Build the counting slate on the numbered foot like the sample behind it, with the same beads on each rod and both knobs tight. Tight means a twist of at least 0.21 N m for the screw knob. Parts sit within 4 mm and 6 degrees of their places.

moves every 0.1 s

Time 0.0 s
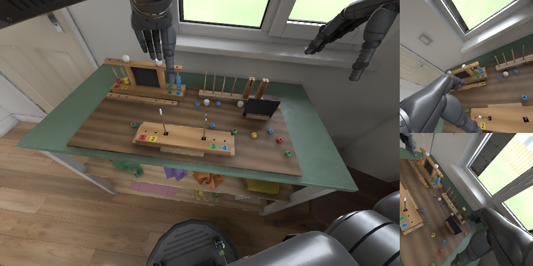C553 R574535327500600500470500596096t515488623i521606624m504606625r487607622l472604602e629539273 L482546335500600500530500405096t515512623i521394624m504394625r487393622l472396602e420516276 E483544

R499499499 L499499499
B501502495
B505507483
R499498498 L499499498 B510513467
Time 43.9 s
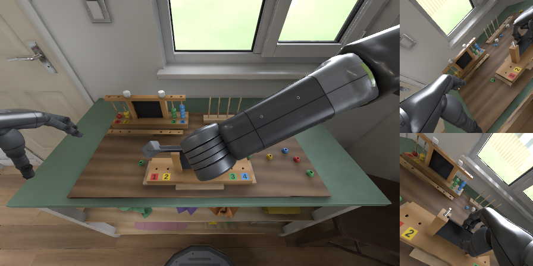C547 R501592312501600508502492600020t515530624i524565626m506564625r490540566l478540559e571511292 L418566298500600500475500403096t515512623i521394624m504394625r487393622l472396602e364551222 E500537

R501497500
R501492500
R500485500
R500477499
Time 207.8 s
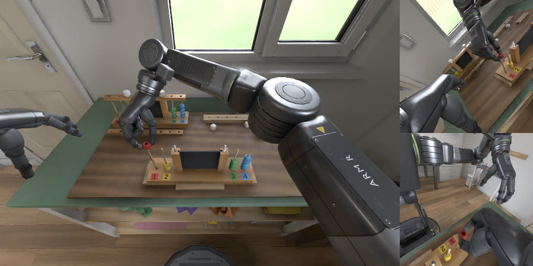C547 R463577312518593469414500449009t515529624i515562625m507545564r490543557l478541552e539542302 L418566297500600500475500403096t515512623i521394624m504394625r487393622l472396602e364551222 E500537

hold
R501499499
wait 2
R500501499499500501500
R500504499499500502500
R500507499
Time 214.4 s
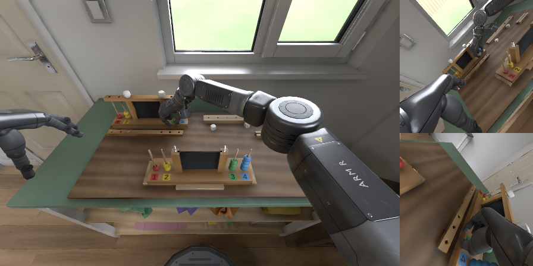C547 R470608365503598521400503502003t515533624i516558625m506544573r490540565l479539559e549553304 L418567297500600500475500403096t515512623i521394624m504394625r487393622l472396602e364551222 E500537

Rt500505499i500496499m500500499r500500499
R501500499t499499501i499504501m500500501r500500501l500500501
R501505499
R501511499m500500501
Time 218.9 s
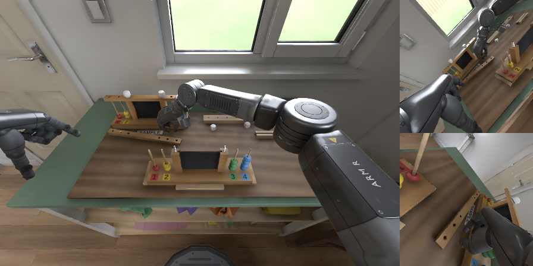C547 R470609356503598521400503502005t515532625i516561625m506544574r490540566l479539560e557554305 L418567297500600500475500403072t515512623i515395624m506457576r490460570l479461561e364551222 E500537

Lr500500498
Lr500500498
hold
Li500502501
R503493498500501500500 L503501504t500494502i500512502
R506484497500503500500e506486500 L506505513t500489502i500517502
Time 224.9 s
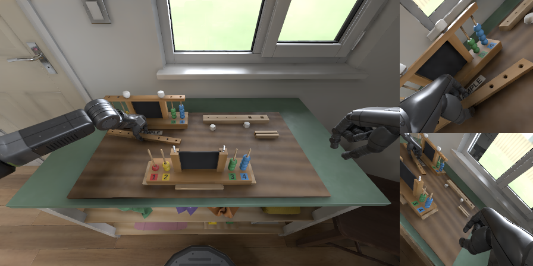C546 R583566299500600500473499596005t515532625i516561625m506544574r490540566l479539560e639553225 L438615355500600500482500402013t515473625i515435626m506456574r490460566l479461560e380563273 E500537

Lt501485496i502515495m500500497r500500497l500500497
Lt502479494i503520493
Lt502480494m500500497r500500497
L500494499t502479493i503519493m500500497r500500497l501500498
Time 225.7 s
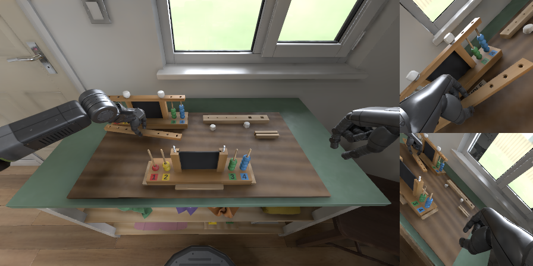C547 R583566299500600500473500596005t515532625i516561625m506544574r490540566l479539560e639553225 L439607354500600500483500402011t515472624i515437625m507456568r490460560l479460554e381560273 E500537

L529458479500497500500m500500497r500499497l500500498e506482509
L535461475500497500500e509481512
L538463473500497500500m500500497l500499498
L539466471500496500500
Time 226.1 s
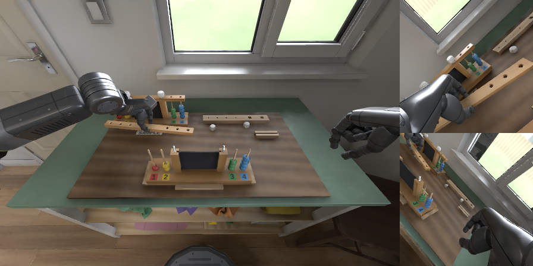C546 R583566299500600500473500596005t515532625i516561625m506544574r490540566l479539560e638553225 L454590344500600500488500401011t515472624i515437625m507456564r491459557l479459552e383554277 E500537

L541467470500496500500m500499498r499499499l500499499
L542469470500496500500
L542471470499497500500
L542473469499497500500r500498499e532477523
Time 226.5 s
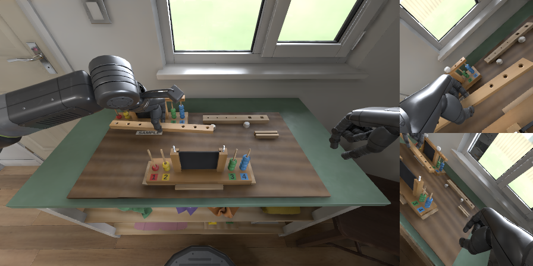C546 R583566299500600500473500596005t515532625i516561625m506544574r490540566l479539560e638553225 L471578332500600500493500400011t515472624i515437625m507455563r490459556l478459551e393547286 E500537

L543474468500497500500e537475523
L544476468500496500500e540475522
L545479468500496500500e543474520
L543485468500497500500e543468514
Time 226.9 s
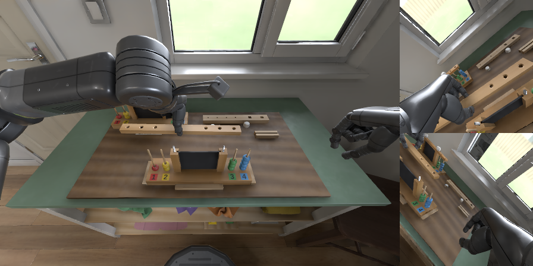C547 R583566299500600500473499596005t515532625i516561625m506544574r490540566l479539560e638553225 L489570320500600501498500400011t515472624i515437625m507455563r490457556l478459551e408537294 E500537

L540494470500497500500e540462507
L530504477e532470503
L516513487
R498499499 L505515494499499500500
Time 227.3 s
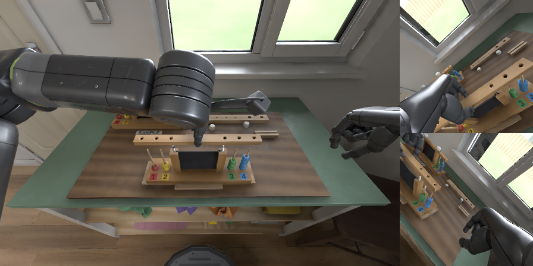C546 R582566299499600500473499596005t515532625i516561625m506544574r490540566l479539560e638552225 L499572312499600500500500400011t515472624i515437625m507455563r490457556l478459551e420527297 E500537

L500509499
hold
L499499499
hold
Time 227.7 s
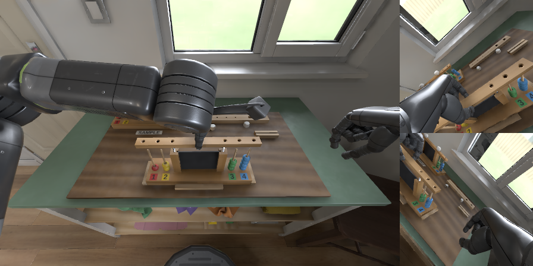C547 R582566299500600500473499596005t515532625i516561625m506544574r490540566l479539560e638552225 L500574312499600500501500400011t515472624i515437625m507455563r490457556l478459551e421528297 E500537

L499499499
L499501500500501499500
L499503500499501499500
L499505499
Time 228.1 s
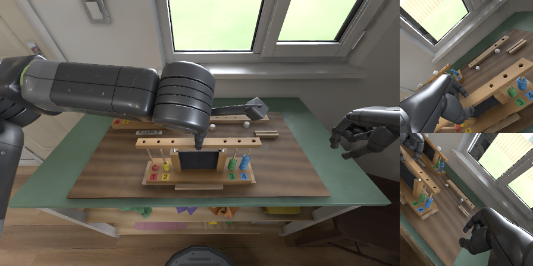C547 R582566299499600500473499596005t515532625i516561625m506544574r490540566l479539560e638553225 L500574312500600500500500400011t515472624i515437625m507455563r490457556l478459551e421529297 E500537

L499505499
L499507499
L499507499
L499507499
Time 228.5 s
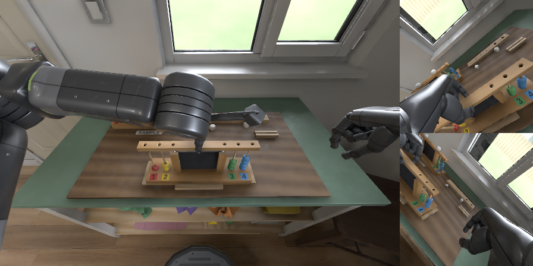C547 R582566299499600500473499596005t515532625i516561625m506544574r490540566l479539560e638553225 L500578312500600499500499400011t515472624i515437625m507455563r490457556l478459551e421530298 E500537

L499505499
L499505499
L499506499
L499506499
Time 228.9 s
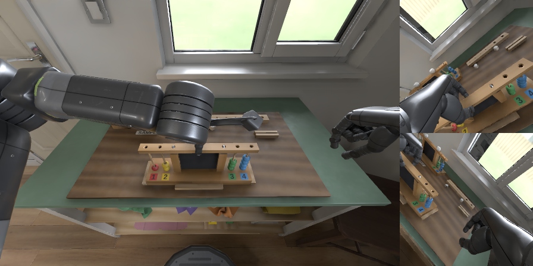C547 R582566299499600500473499596005t515532625i516561625m506544574r490540566l479539560e638553225 L500581312500600499500499400011t515472624i515437625m507455563r490457556l478459551e421532298 E500537

L500506499
hold
L499501499
hold
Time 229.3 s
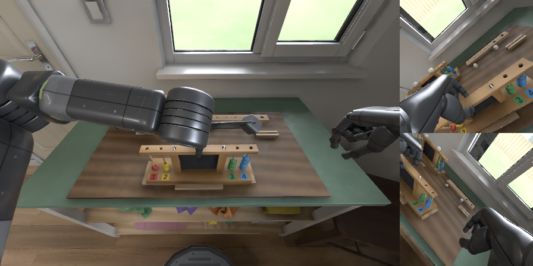C547 R582566299499600500473499596005t515532625i516561625m506544574r490540566l479539560e638553225 L500582312500600499500499400011t515472624i515437625m507455563r490457556l478459551e421533299 E500537

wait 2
Lt501485496i502515496
Lt501495499i501505499
Lt500501500i500499500
Lt500501500i500499500
Lt500502500i500498500
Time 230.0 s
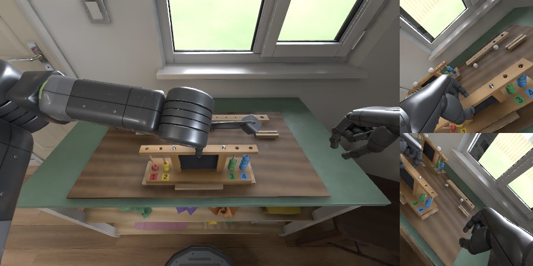C547 R582566299499600500473499596005t515532625i516561625m506544574r490540566l479539560e638553225 L500582312500600499500499400015t515474624i515434626m507455563r490457556l478459551e421533299 E500537

Lt500502500i500498500
Lt500505500i500494500m500500502r500501501l500501501
Lt500505500m500501506r500501502l500501504
Lt500503500m500502507r500502506l500501503
Lm500501508r500501504l501501506
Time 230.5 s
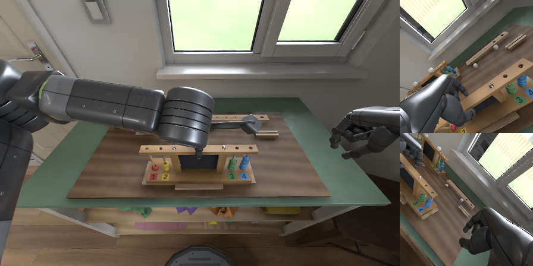C547 R582566299499600500473499596005t515532625i516561625m506544574r490540566l479539560e638553225 L500582312500600499500499400021t515479624i515429626m507456568r490458558l478460554e421533299 E500537

Lr500503504
Lm499500504r500502503l501501504
Lr500501503l500500502
L499498499
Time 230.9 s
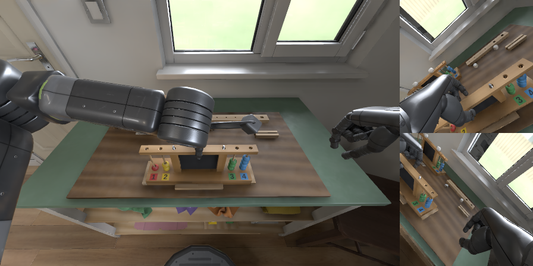C547 R582566299499600500473499596005t515532625i516561625m506544574r490540566l479539560e638553225 L500582312500600499500499400022t515479624i515428626m506457573r490461563l479461559e421533299 E500537

Lr500500502l500500501
Lr500499502
L499497500
L499492500
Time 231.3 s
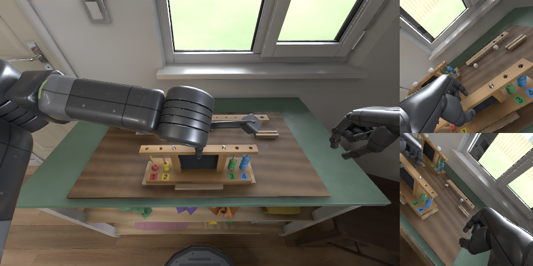C547 R582566299499600500473499596005t515532625i516561625m506544574r490540566l479539560e638553225 L500582312500600499500499400022t515479624i515428626m506457574r490460566l478461560e421533299 E500537

L499485499
L499477499
L499472499e502484495
L499471499e502483495
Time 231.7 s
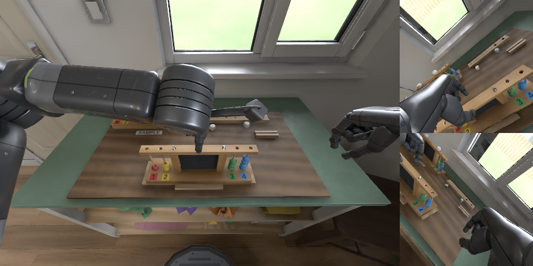C547 R582566299499600500473499596005t515532625i516561625m506544574r490540566l479539560e638553225 L500574312500600499500499400021t515479624i515428626m506457574r490460566l479461560e421529297 E500537

L499474499e501483494
L499484499e501491497
L499492499
L499499499
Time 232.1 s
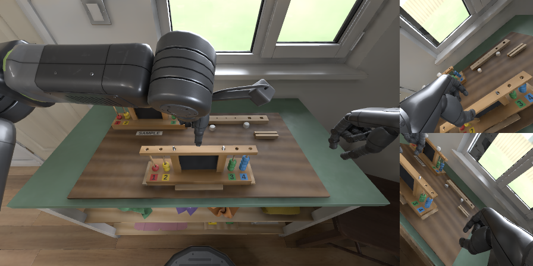C546 R582567300499600500473499596005t515532625i516561625m506544574r490540566l479539560e638553225 L500568313500600499500499400021t515479624i515428626m506457574r490460566l479461560e421525296 E500537

hold
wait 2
Li500499500
Lt500504501i500495501m500500505
Lt500514502i501486501m499495523
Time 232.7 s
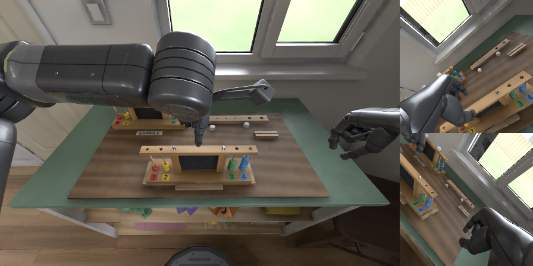C546 R582567299499600500473499596005t515532625i516561625m506544574r490540566l479539560e638553225 L500568313500600499500499400025t515481625i515425626m506457577r490460566l479461560e421525296 E500537

Lt500525500i503478500m499472544
Lt500528498i507473498m500448545
Lt500521497i505483498m501447528
Li505489498m501463509
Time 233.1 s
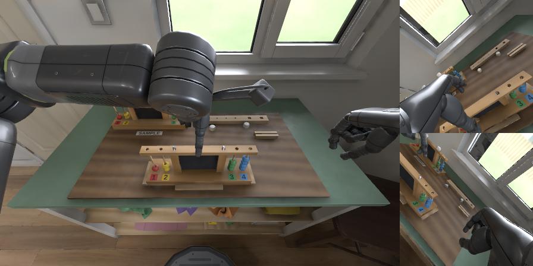C546 R582567299499600500473499596005t515532625i516561625m506544574r490540566l479539560e638553225 L500568313500600499500499400094t515510624i521397625m506406626r490460566l479461560e421525296 E500537

Lm501481500
hold
L499499501500499500500t500498501i501505501m500502499
L501503508500496500500t500492501i500511501m500510499
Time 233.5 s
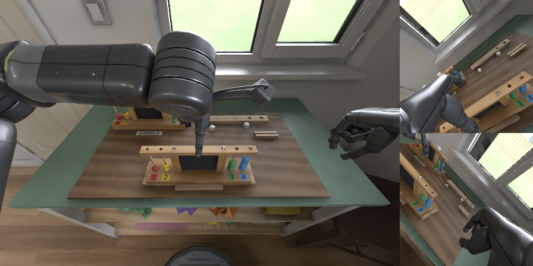C546 R582567299499600500473499596005t515532625i516561625m506544574r490540566l479539560e638553225 L500568313500600499501499400096t515511623i524398625m506397625r490460566l479461560e421525296 E500537

L504507518500493500500t500489501i500512501m500512500
L508513530500488500500t500486501i500511500m500512500
L511516539501484500500i500511500m500513501
L512519545501482500500t500495499i500511500m500512500
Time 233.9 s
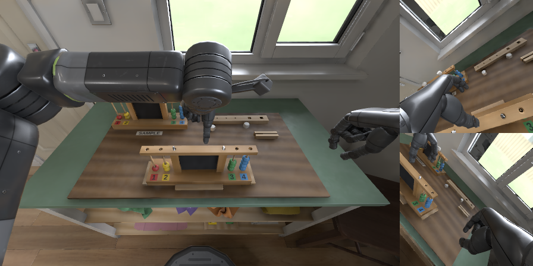C546 R582567299500600500473499596005t515532625i516561625m506544574r490540566l479539560e638553225 L504574326500600499518499402068t515496626i523413626m506413626r490460566l479461560e427528299 E500537

L512520546501481500500t500497498i500511500m500512500
L512521547501480500500t500493499i500511500m500511500e536511508
L512523547501480500500t500489500i500505500m500505500e539513507
L512524546501480500500t500488500i500505500m500504500e541515505
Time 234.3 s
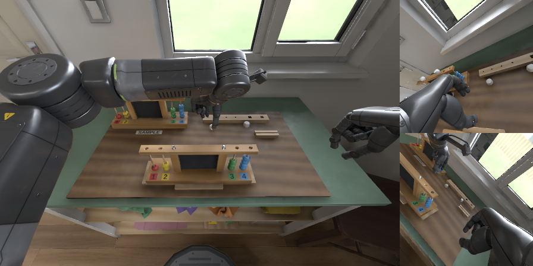C547 R582566299500600500473500596005t515532625i516561625m506544574r490540566l479539560e638552225 L509582344500600499544499410050t515488624i523424626m506424626r490460566l479461560e441532302 E500537

L512525545501480500500t500499500i500502500
L512527544502480500500t500495499i500506499m500506499r500500499l500500499
L512530542502481500500t500497500i500501500m500501500r499500500l501500500
L510531535502482500500t500495500r500500501e550532493
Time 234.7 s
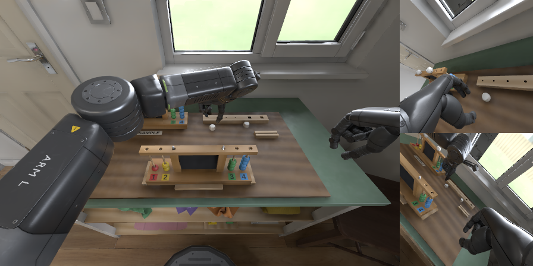C546 R582567299500600500473500596005t515532625i516561625m506544574r490540566l479539560e638553225 L513594362500600499566500425040t515483624i523427625m506428625r490460566l479461559e459541302 E500537

L508532528501484500500t500497500i500501500m500500499r500500501
L504530518501488500500i500499500m500499500
L502526508501492500500t500499500
L500517501501496499500
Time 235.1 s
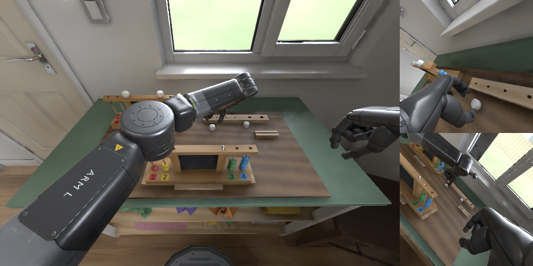C547 R582566299499600500473499596005t515532625i516561625m506544574r490540566l479539560e638552225 L515605368499600499577500436039t515480624i523426625m506426625r490460566l479461560e475552298 E500537

L499508499
hold
hold
hold
L499507499
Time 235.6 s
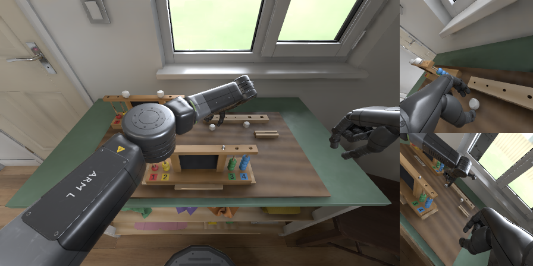C547 R582566299500600500473499596005t515532625i516561625m506544574r490540566l479539560e638552225 L515606368500600500577500436039t515480624i524426625m506426625r490460566l479461560e476553298 E500537

L499515499
L499518499
L499514499
L499508499
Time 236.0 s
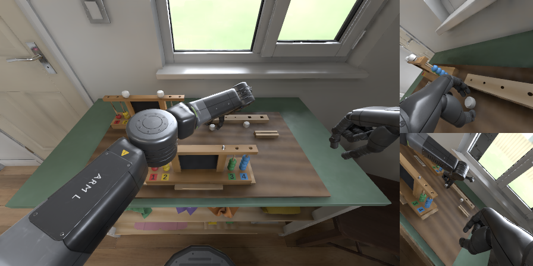C547 R582566299499600500473500596005t515532625i516561625m506544574r490540566l479539560e638552225 L515613368500600500577500436039t515480624i524426625m506426625r490460566l479461560e476557298 E500537

L499504499
hold
hold
hold
hold
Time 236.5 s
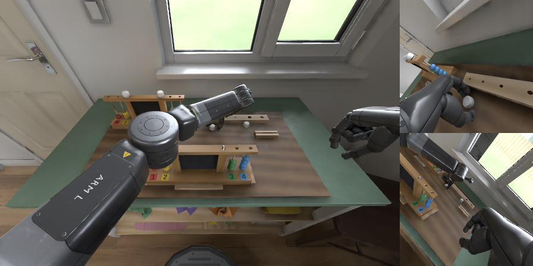C547 R582566299499600500473499596005t515532625i516561625m506544574r490540566l479539560e638552225 L515614369500600500577500436039t515480624i524426625m506426625r490460566l479461560e477558298 E500537

Le502505499
L498499498
hold
hold
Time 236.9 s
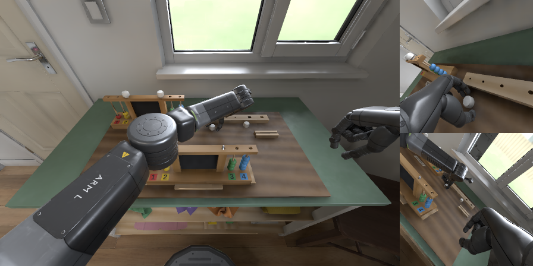C547 R582566299499600500473499596005t515532625i516561625m506544574r490540566l479539560e638552225 L515614368500600500577500436039t515480624i523426625m506426625r490460566l479461560e476559298 E500537

hold
Lt500498500i500503500m500503500
Lt500495500i500505500m500505500
Li500505500
Lt500496500i500505500m500505500
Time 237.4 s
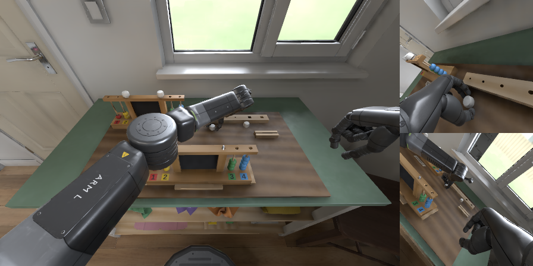C547 R582566299499600500473499596005t515532625i516561625m506544574r490540566l479539560e638552225 L515614368500600500577500436031t515477624i523430625m506430625r490460566l479461560e476559298 E500537

Lt500496500i500505500m500505500
Li500505500m500505500
Lt500496500i500505500m500505500
Lt500501500i500506500m500502500
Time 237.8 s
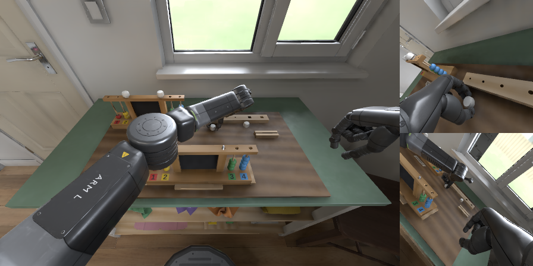C547 R582566299499600500473499596005t515532625i516561625m506544574r490540566l479539560e638552225 L515614368500600500577500436024t515474625i524436626m506436626r490460566l479461560e476559298 E500537

Lt500496499i500502499m500501499r500500499
Lt500490497i499503498m500503498r500500497l500500498
Lt501485496i499503498m500505498l500500497
Lt501490498m500504499r500500497
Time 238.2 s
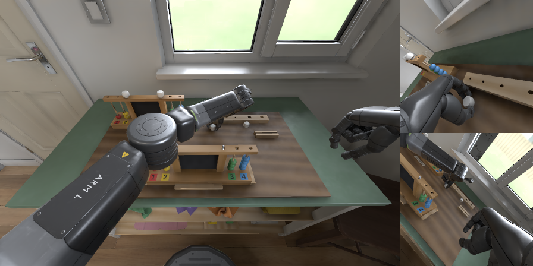C547 R582566299499600500473499596005t515532625i516561625m506544574r490540566l479539560e638552225 L515614368500600500577500436022t515472624i523436625m506436625r490460564l479461558e476559298 E500537

L499497499r500500497l501500497
L498489499m500505498r500500497
L497479497500498500500r500500497l501499498
L493467490500495500500r500500497l500500498
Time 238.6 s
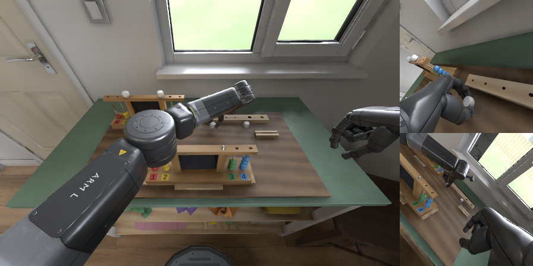C547 R582566299499600500473499596005t515532625i516561625m506544574r490540566l479539560e638552225 L515609368500600500578500438022t515473624i523436625m506436625r490460560l479460555e475557298 E500537

L488460481500491500500
L482456472500488500500t501490498r500499497l500500498e473476509
L478456465500486500500t501489497i499506499m500505498l500499498e469472508
L476459460500486500500t501487497m500506498e469466506
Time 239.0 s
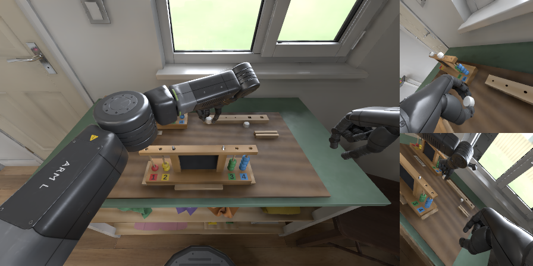C547 R582566299499600500473499596005t515532625i516561625m506544574r490540566l479539560e638552225 L508593357500600501587500451022t516473624i523436625m506436625r491459557l479460552e465548302 E500537

L474462458500486500500r499499499l500499499e468456501
L473464456499486500500i499507498r499499499l500499499e472447495
L472465455499485501500e474445489
L471467453498485501500r500498499l500499499e475449485
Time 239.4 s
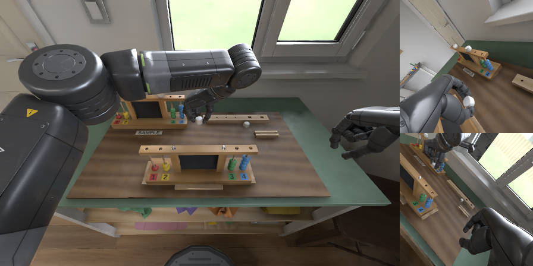C547 R582566299499600500473499596005t515532625i516561625m506544574r490540566l479539560e638552225 L500581342500600501594500466022t516472624i523436625m507436625r490459556l478459551e452529301 E500537

L471469453499486500500e476451482
L471472453499486500500e476451477
L470475451499485500500e480448471
L471485452499486500500e484452468
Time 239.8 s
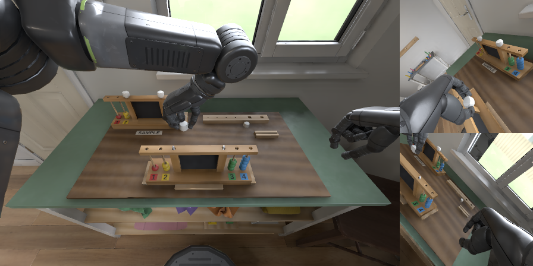C546 R582566299499600500473500596005t515532625i516561625m506544574r490540566l479539560e638553225 L487569322500600501599500486022t516472624i523436625m507436625r490457556l478458551e442510292 E500537

L474495457499488500500e489458468
L482508471498491500500e499473477
L491515486499494500500e506486488
L497513496499497500500e508495496
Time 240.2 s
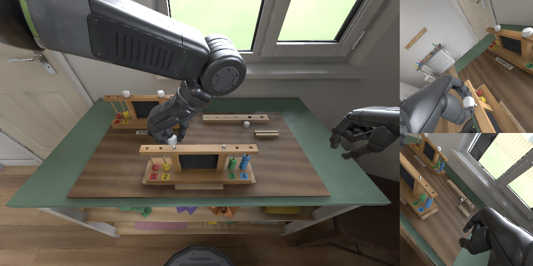C547 R582566299499600500473499596005t515532625i516561625m506544574r490540566l479539560e638553225 L482572312500600501600500497022t516472624i523436625m507436625r490457556l478458551e440497283 E500537

Lt501491498i500504499m499505498
hold
hold
L498500499
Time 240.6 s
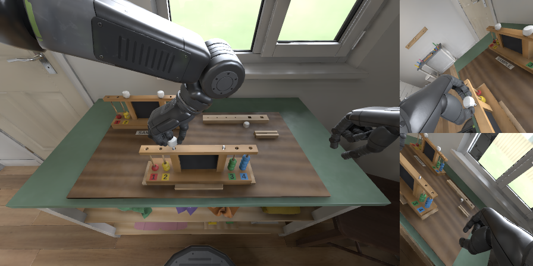C546 R582566299499600500473499596005t515532625i516561625m506544574r490540566l479539560e638553225 L482573312500600500600500497022t516473624i524436625m506436625r490457556l478458551e441497282 E500537

L499502500
L499504500
L499505500
L499505499
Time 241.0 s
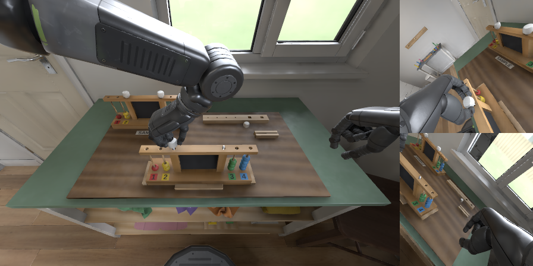C547 R582566299499600500473499596005t515532625i516561625m506544574r490540566l479539560e638552225 L481575312500600500600500498022t516473624i524436625m506436625r490457556l478458551e441498283 E500537

L499505499
L499504499
L499503499
L499503499
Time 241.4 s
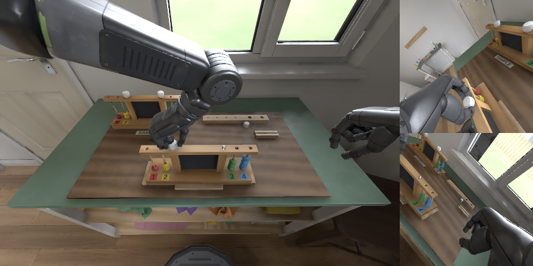C547 R582566299499600500473499596005t515532625i516561625m506544574r490540566l479539560e638553225 L482577312500600500600500497022t516473624i524436625m506436625r490457556l478458551e442498284 E500537

hold
hold
L499499499t500489497i499506498
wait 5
L499499499500522500500t500490498i499505499
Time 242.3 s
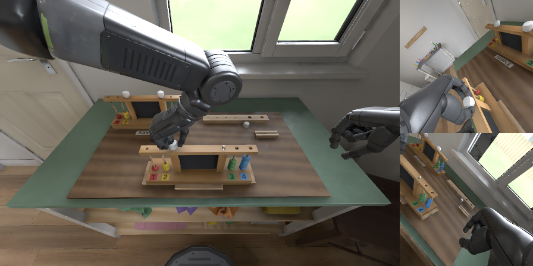C547 R582566299499600500473499596005t515532625i516561625m506544574r490540566l479539560e638552225 L482577312500600500600500497021t516472624i524437625m506436625r490457556l478458551e442499284 E500537

L499499499500545499500
L499499498500558499500
L499499498500559500500t499488496i498506498m501505498e460497490
L499499499500559500500t499486496i498507498m500506498
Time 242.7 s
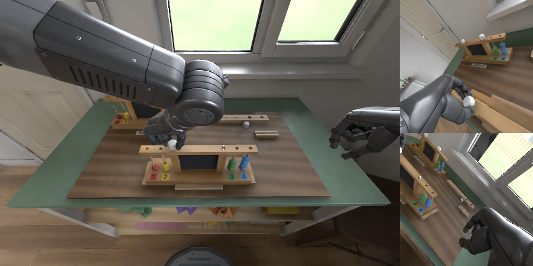C546 R582566299499600500473499596005t515532625i516561625m506544574r490540566l479539560e638552225 L482577312500600500576500435021t517472624i524436625m506436625r490457556l478458551e430498281 E500537

L499499499500560500500t499484495i498508497m500507498e446509489
L499499499500560499500
L498499498500559500500e439525487
L498500499500557500500
